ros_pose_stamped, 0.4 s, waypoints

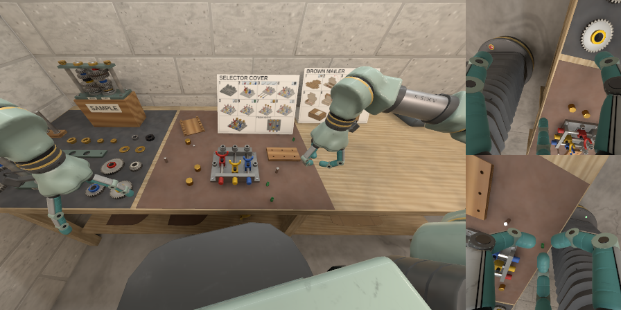R 373 -351 991, 0 0 -100, -95 31 0, 24, tips 0 -20 132, 17 10 132, -17 10 133. L 380 299 991, 0 0 -100, 87 50 0, 142, tips 0 82 146, 71 -41 147, -71 -41 146. Base. Head -12 46. Camera 103 -17 1376, 67 -15 -72, -21 -98 0
right_pose: {position: {x: 0.3728, y: -0.3509, z: 0.9907}, orientation: {x: -0.585, y: 0.811, z: 0.002, w: 0.001}}
right_gripper: {position: 0.0238}
right_thumb: {thumb_x: 0.0000, thumb_y: -0.0199, thumb_z: 0.1323}
right_index: {index_x: 0.0171, index_y: 0.0100, index_z: 0.1325}
right_middle: {middle_x: -0.0174, middle_y: 0.0098, middle_z: 0.1325}
left_pose: {position: {x: 0.3805, y: 0.2991, z: 0.9909}, orientation: {x: 0.499, y: 0.866, z: -0.002, w: 0.001}}
left_gripper: {position: 0.1421}
left_thumb: {thumb_x: 0.0000, thumb_y: 0.0822, thumb_z: 0.1464}
left_index: {index_x: 0.0712, index_y: -0.0408, index_z: 0.1468}
left_middle: {middle_x: -0.0710, middle_y: -0.0409, middle_z: 0.1464}
base: {forward: 0.0000, left: 0.0000, turn_left: 0.000}
head: {pan: -0.215, tilt: 0.806}

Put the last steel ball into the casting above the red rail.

right_pose: {position: {x: 0.3709, y: -0.3504, z: 0.9927}, orientation: {x: -0.579, y: 0.815, z: 0.002, w: -0.001}}
right_gripper: {position: 0.0235}
right_thumb: {thumb_x: 0.0000, thumb_y: -0.0201, thumb_z: 0.1324}
right_index: {index_x: 0.0173, index_y: 0.0096, index_z: 0.1324}
right_middle: {middle_x: -0.0175, middle_y: 0.0099, middle_z: 0.1325}
left_pose: {position: {x: 0.3766, y: 0.2999, z: 0.9909}, orientation: {x: 0.499, y: 0.866, z: -0.002, w: 0.001}}
left_thumb: {thumb_x: 0.0000, thumb_y: 0.0821, thumb_z: 0.1465}
left_index: {index_x: 0.0705, index_y: -0.0410, index_z: 0.1467}
left_middle: {middle_x: -0.0711, middle_y: -0.0409, middle_z: 0.1463}
base: {forward: 0.0287, left: -0.0067, turn_left: 0.000}
